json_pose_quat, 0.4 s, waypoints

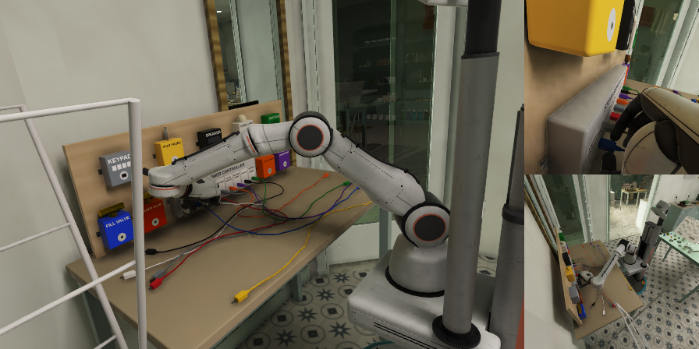R 751 174 49, 45 -24 -86, -3 -97 26, 10, tips 24 44 155, 25 89 157, 9 62 103, -14 57 90, -31 57 81. Base. Camera -161 821 485, 65 -70 -30, -75 -65 -10
{"arm": {"position": [0.751, 0.174, 0.049], "rotation": [0.131, 0.964, 0.016, 0.231], "gripper": 0.010, "thumb": [0.024, 0.044, 0.155], "index": [0.025, 0.089, 0.157], "middle": [0.009, 0.062, 0.103], "ring": [-0.014, 0.057, 0.090], "little": [-0.031, 0.057, 0.081]}, "base": [0.000, 0.000, 0.000]}

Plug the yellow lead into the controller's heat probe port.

{"arm": {"position": [0.745, 0.174, 0.058], "gripper": 0.016, "thumb": [0.024, 0.040, 0.155], "index": [0.024, 0.093, 0.157], "middle": [0.009, 0.062, 0.105], "ring": [-0.014, 0.057, 0.094], "little": [-0.030, 0.056, 0.084]}}
